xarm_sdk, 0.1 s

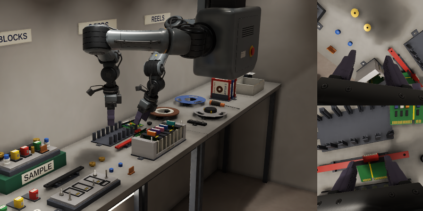R 442 -39 953, 41 -1 -91, 0 -100 0, 60. L 414 242 1033, 0 1 -100, 62 -79 0, 60. Base. Camera -682 1680 1626, 49 -82 -28, -86 -52 1
right.set_servo_cartesian([441.9, -38.6, 953.4, 179.7, -24.2, 0.0])
right.set_gripper_position(543)
left.set_servo_cartesian([413.8, 241.6, 1032.6, -179.9, -0.4, 38.2])
left.set_gripper_position(543)
base.move(0.0, 0.0, 0.0)

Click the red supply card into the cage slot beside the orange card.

right.set_servo_cartesian([444.0, -40.7, 937.3, 179.6, -26.0, 0.0])
left.set_servo_cartesian([413.9, 241.4, 1032.4, -179.9, -0.4, 38.2])
base.move(-0.1, 0.0, 0.0)
